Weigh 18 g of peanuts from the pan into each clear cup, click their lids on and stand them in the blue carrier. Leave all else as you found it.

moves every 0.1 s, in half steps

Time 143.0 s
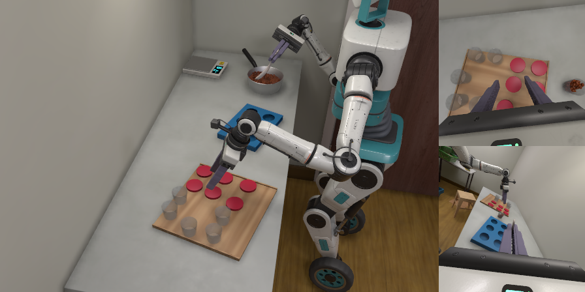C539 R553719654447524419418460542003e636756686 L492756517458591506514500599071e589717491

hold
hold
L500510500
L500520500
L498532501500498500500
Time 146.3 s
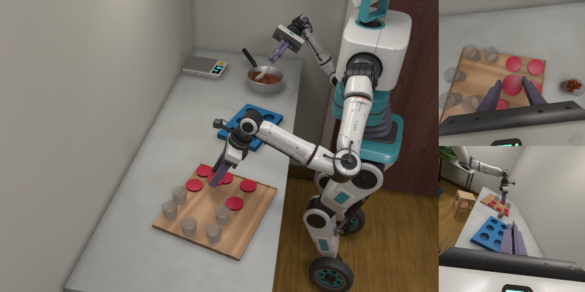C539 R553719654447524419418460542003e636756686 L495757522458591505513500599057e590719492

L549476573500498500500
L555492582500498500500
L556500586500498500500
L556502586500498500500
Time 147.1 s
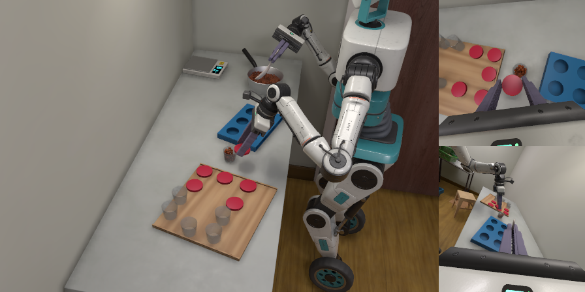C539 R553719654447524419418460542003e636757686 L519755558457590503509501600057e585721495

L533500549
L519500530e481494508
L508500514e491490498
L503500503
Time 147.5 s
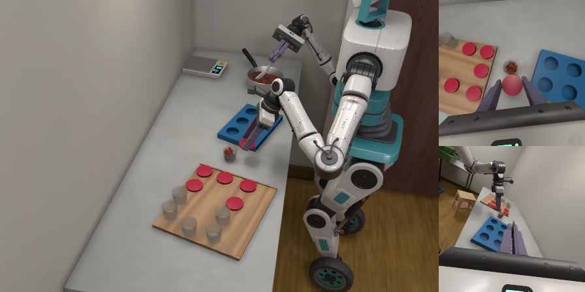C539 R553719654447524419418460542003e636756686 L522755563458591503509500600057e580720497

hold
hold
L492502500
L484504503
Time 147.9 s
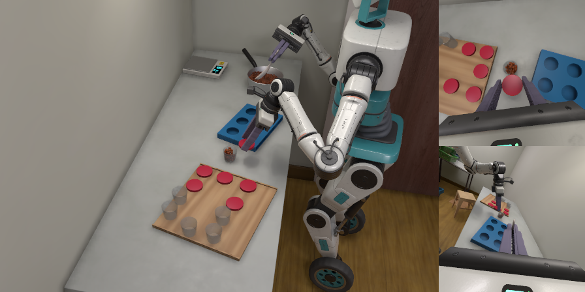C539 R553719654447524419418460542003e636757686 L521756563458591503509500600057e580720497

L470506503
L455508503
L445510506
L442512507
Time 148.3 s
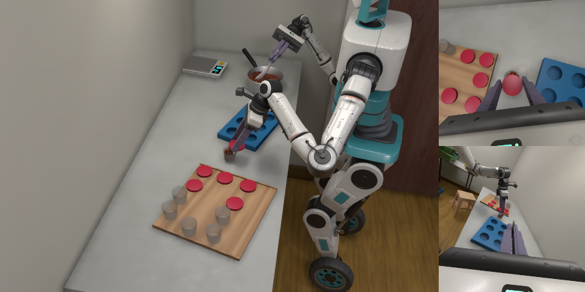C539 R553719654447524419418460542003e636757686 L513757564458591503509500600057e576722500

L459520504501500502500
L482528501
L496526499
L500522500
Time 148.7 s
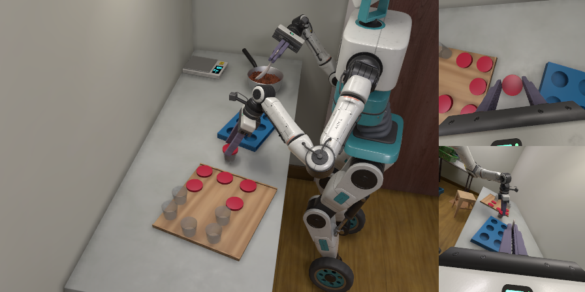C539 R553719654447524419418460542003e636757686 L507763564458590504509500600057e575724502

L500518500
L502514499
L502512499
L502510499
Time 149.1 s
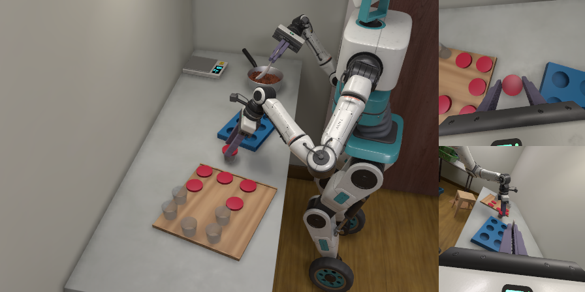C539 R553719655447524419418460542003e636756686 L507763564457590504509500600057e576724502

L502506499
L502502499
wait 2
L502502499499500498509
hold
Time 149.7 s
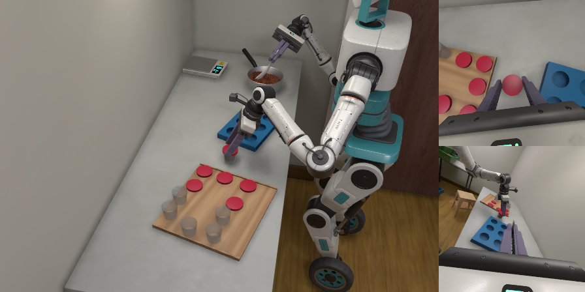C539 R553719654447524419418460542003e636757686 L507763564457590504509500600057e575724502

hold
hold
hold
hold
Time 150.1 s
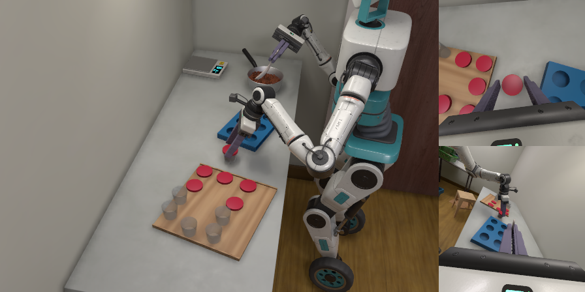C539 R553719654447524419418460542003e636757686 L507764564458591503509500600066e575724502

L498496501
L498488501
L498484499
L498484499499500498500
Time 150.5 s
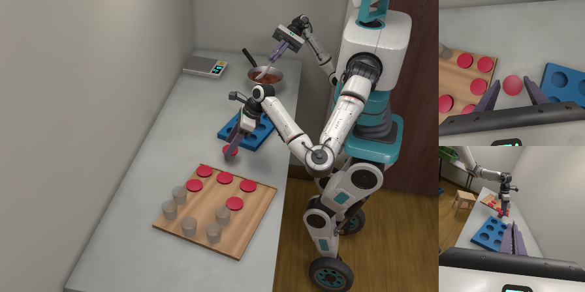C539 R553719654447524419418460542003e636757686 L507761564458591503509500600066e574724502

L498488499
L498494501
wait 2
L500500500500500500467
hold
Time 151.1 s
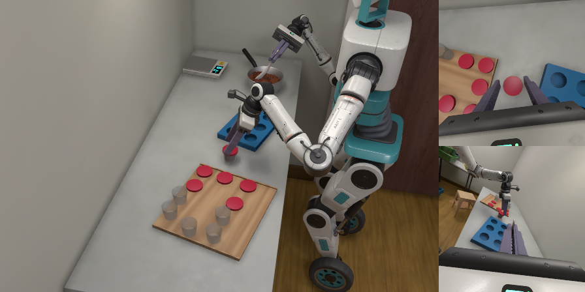C539 R553719654447524419418460542003e636757686 L506760564459591503509500600066e573723503

hold
hold
hold
hold
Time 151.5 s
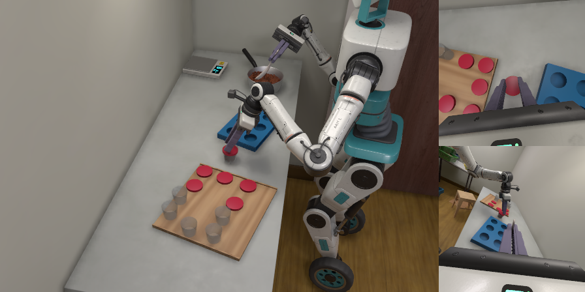C539 R553719654447524419418460542003e636757686 L506760564459591503509500600033e573723503

L500502500
L500508500
L500514500
L500520500
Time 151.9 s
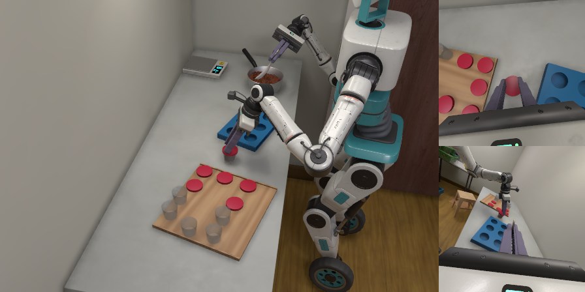C539 R553719654447524419418460542003e636757686 L506761564458591503509500600033e574724503

L502522499
L502526499
L502524499
L502512499
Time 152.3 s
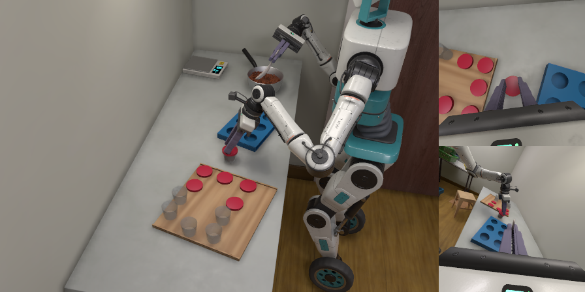C539 R553719655447524419419460542003e636756686 L506762564457590504509500600033e574724502

L502504499
L502494499
L502490499
hold
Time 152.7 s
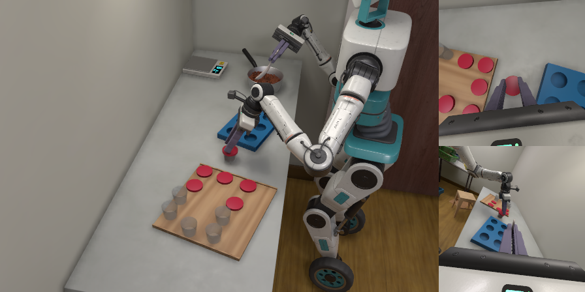C539 R553719654447524419418460542003e636757686 L506761564459591503509500600033e573723502

L500496500
hold
hold
L500500500500500500536
hold
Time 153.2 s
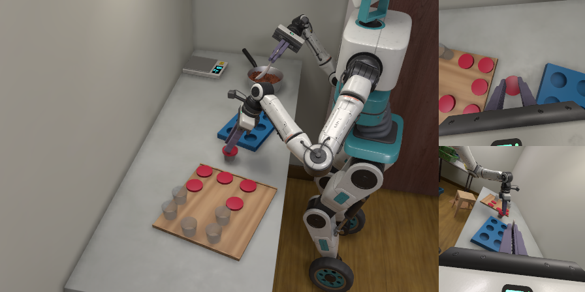C539 R553719654447524419418460542003e636757686 L506760564459591503509500600033e573723503

hold
hold
hold
hold
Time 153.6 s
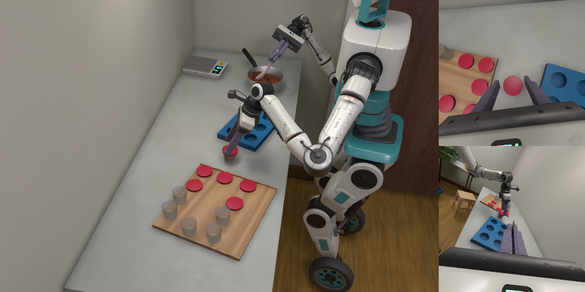C539 R553719654447524419418460542003e636757686 L506760564459591503509500600069e573723503

L502506499
L504514499501500502500
L506518500
L506520500501500502500
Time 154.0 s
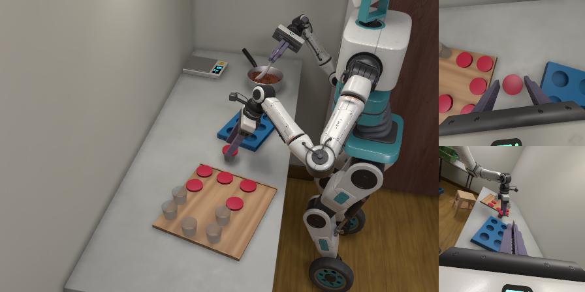C539 R553719654447524419418460542003e636757686 L507763564458591504509500600069e575723502

L506516498
hold
hold
L501500502
L501500502500500500486
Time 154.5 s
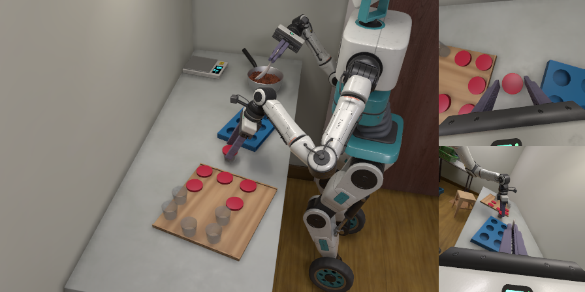C539 R553719654447524419418460542003e636757686 L508765564457590504509500600069e576724501

hold
hold
hold
hold
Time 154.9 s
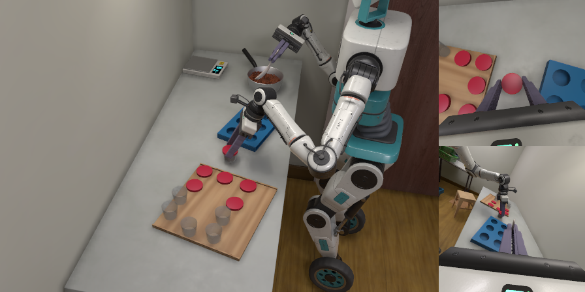C539 R553719654447524419418460542003e636757686 L508765564457590504509500600057e576724501

hold
hold
hold
L500488500
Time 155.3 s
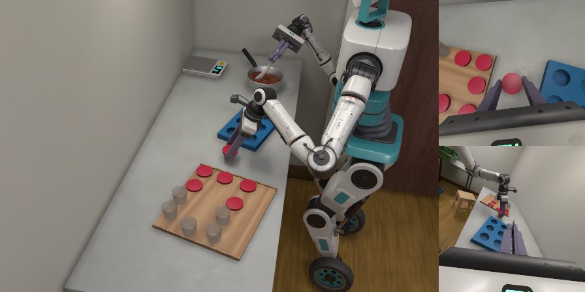C539 R553719654447524419418460542003e636757686 L508765564457590504509500600058e576724501

L501474502
L503456510500506500500
L506448519500512500500
L512460540500522500500
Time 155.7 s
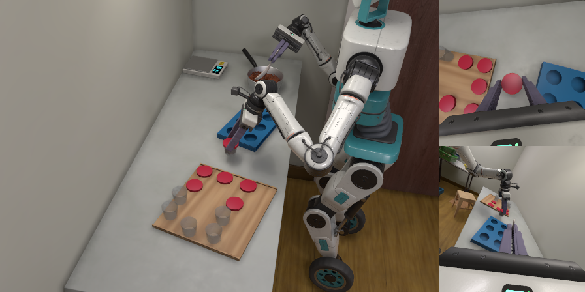C539 R553719654447524419418460542003e636757686 L509756566458590506513500599058e573722502

L519476559500530500500e476512526
L522488569500536500500
L523494570500538500500
L525496570502536499500
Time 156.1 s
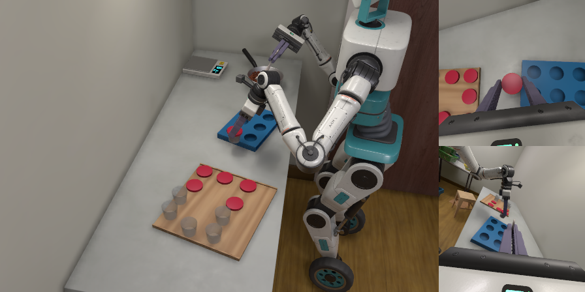C539 R553719654447524419418460542003e636757686 L512753578460590514535501594058e567724508

L525498570501536498500
L524498568500538500500
L524496568500538500500
L527496569502536499500
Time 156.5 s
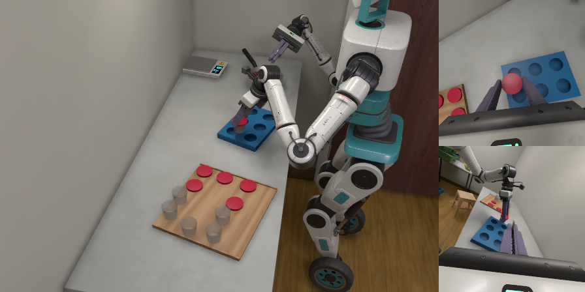C539 R553719654447524419418460542003e636757686 L518752596467591526562500578058e562726515

L526496567502536499500
L526498567500538500500
L524498568500538500500
L526496567500536500500
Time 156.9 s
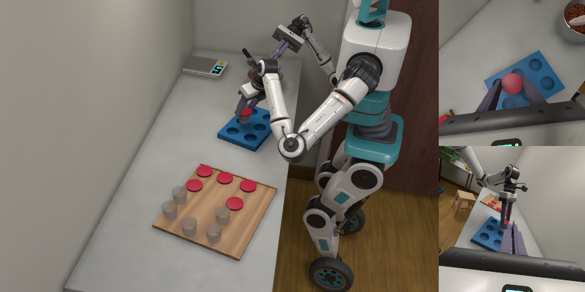C539 R553719654447524419418460542003e636757686 L524751611476591534582500557058e557728525

L526496567502536499500e482508551
L526496567502536499500e482508553
L525496566500536500500e480502554
L524496562500534500500
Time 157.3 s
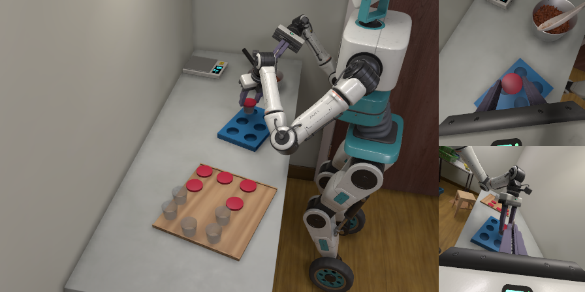C539 R553719654447524419418460542003e636757686 L529751624485591539593500536058e552729537

L523496556502530499500
L518498539502522499500
L509498524500514500500
hold
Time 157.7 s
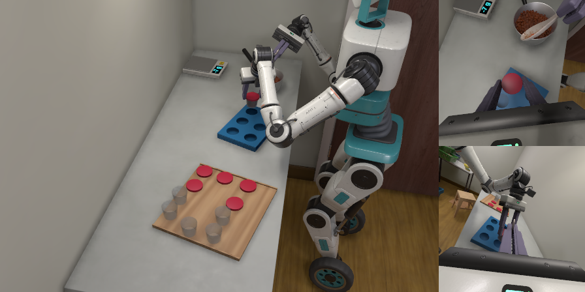C539 R553719654447524419418460542003e636757686 L533750635494591541599500515058e550728544

hold
L500500500502500499500
hold
hold
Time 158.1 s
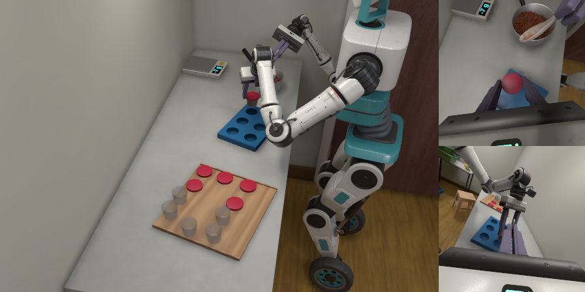C539 R553719654447524419418460542003e636757686 L533750635494591542599500515058e550728544

hold
hold
L500508500
L500520500
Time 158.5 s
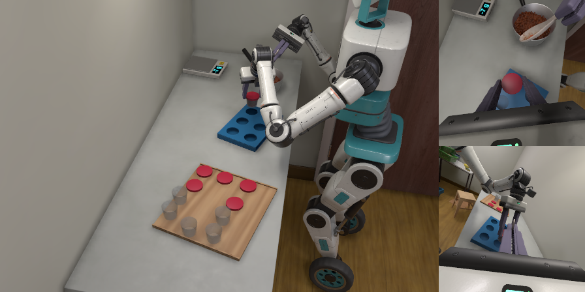C539 R553719654447524419418460542003e636757686 L533750635494590542599500515058e550729544

L500532500
L500542500
L501542502
L500536500
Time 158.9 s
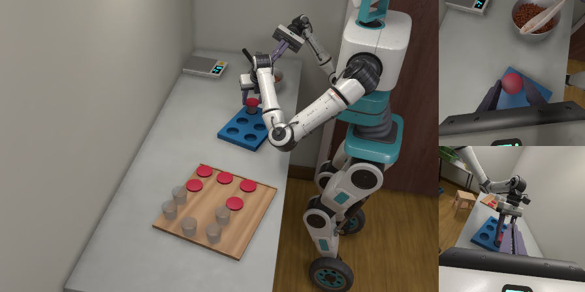C539 R553719654447524419418460542003e636757686 L534758635494591542599499515058e553732542

L500526500
L500520500
L500512500
hold
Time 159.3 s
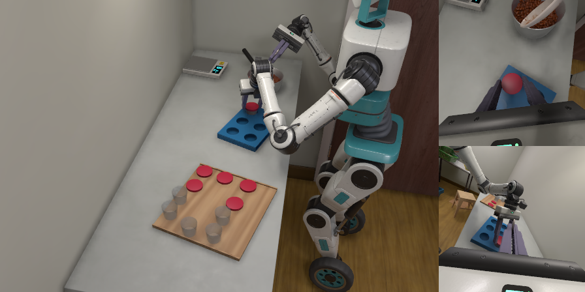C539 R553719654447524419418460542003e636757686 L533763635494590542599500515058e554733540

hold
L500500500498500501510
hold
hold
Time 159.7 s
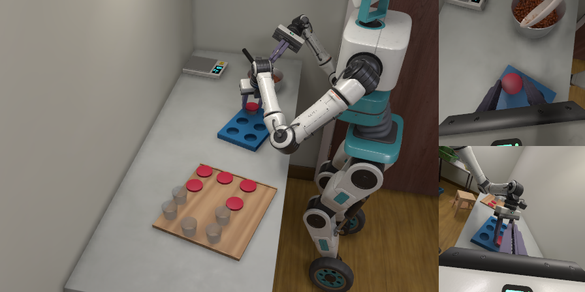C539 R553719654447524419418460542003e636757686 L534763635494591542599500515058e554733541

hold
hold
hold
L500498500
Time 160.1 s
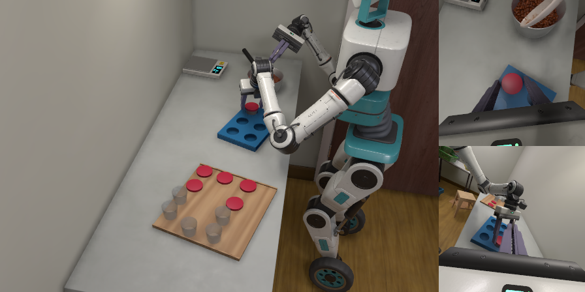C539 R553719654447524419418460542003e636757686 L533763635494591541599500515068e554733541

L500488500
L499474496
L492458488502496499500
L484452473502488499500
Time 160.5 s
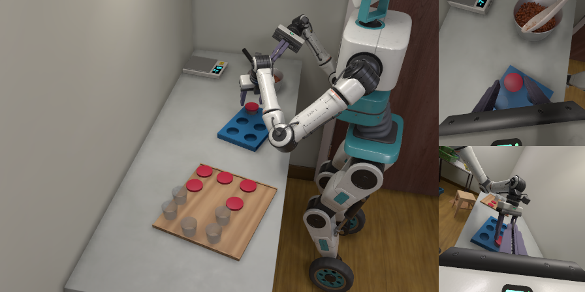C539 R553719655447524419418460542003e636757686 L532757633493590542598500517068e552731541

L470462448501478502500e501490468
L458478427501470502500
L453492416502466501500
L449498413502464501500
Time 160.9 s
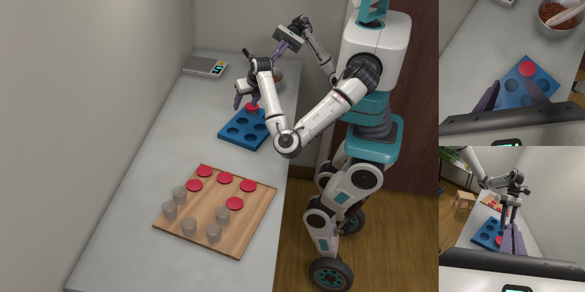C539 R553719654447524419418460542003e636757686 L523752617482590540592501539068e555729530

L449500411502464501500
L449500413502464501500
L451500410502464501500e535486440
L451500410501464504500
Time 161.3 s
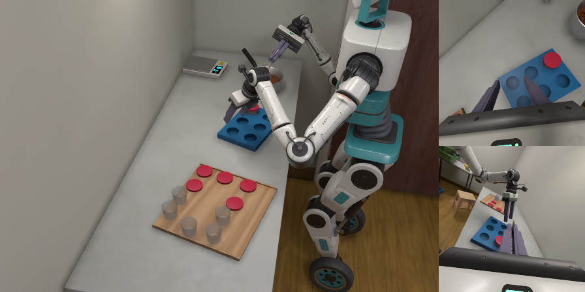C539 R553719654447524419418460542003e636757686 L513752600472589537580500560068e562725514

L451500410501464504500
L451500410501464502500
L450500408501462502500
L450500408501462502500
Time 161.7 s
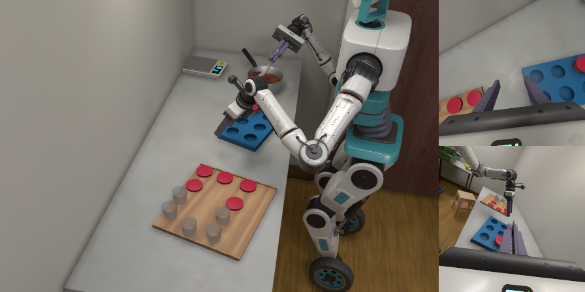C539 R553719654447524419418460542003e636757686 L501752577460588527557500582068e569720503

L450500408501464504500
L450500408501464504500e526482474
L452498408501464502500e520488482
L452498408499464502500
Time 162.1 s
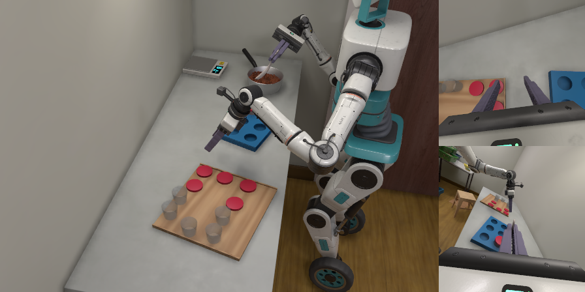C539 R553719654447524419418460542003e636756686 L490752557453587516532500595068e574715497

L452500408499464504500
L452500408499462504500
L454500407499462504500
L454498407499464504500
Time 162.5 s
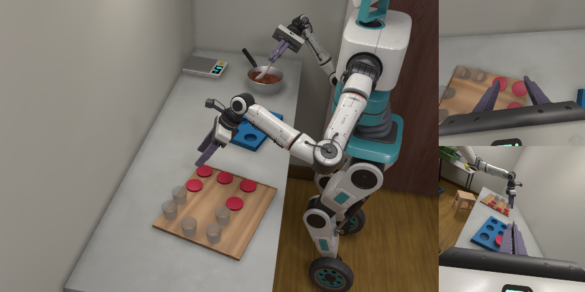C539 R553719654447524419418460542003e636757686 L481752539448585504508500600068e576713495

L454500405499464502500
L454498407499464502500
L454500407499464504500
L456500407499464504500e480508516
